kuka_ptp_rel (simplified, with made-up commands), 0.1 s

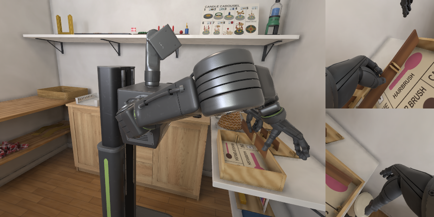R joints 124 35 -114 111 -102 67 -101, 531 -95 164, 0 0 -100, 100 0 0, 81, tips 13 -10 103, 18 89 104, 3 90 105, -11 90 102, -24 88 86. L joints 108 50 -98 121 69 -71 65, 500 127 140, 1 0 -100, -98 21 -1, 0, tips 14 -34 104, 18 -49 105, 3 -45 105, -10 -42 102, -24 -43 92. Torso joints 611. Base. Camera 268 -648 422, -24 93 -27, 97 26 4

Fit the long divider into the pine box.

R: PTP_REL {A1 0.01, A2 -0.05, A3 0.03, A4 -0.08, A5 0.07, A6 0.02, A7 -0.05}
L: PTP_REL {A1 1.56, A2 -0.64, A3 -2.37, A4 0.61, A5 -0.31, A6 1.23, A7 1.66}
L: GRIP(0.0)
